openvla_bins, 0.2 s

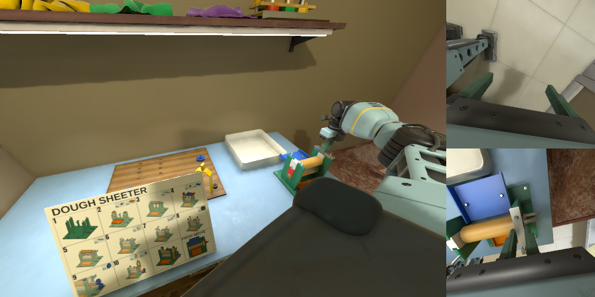R 498 8 730, 0 81 59, 94 -20 26, 17. L -256 997 375, 1 81 59, -83 33 -44, 110. Base. Camera 1443, 0 -81 -59

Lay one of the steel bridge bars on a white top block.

128 131 131 128 128 128 24 128 128 128 128 128 128 255 128 128 128
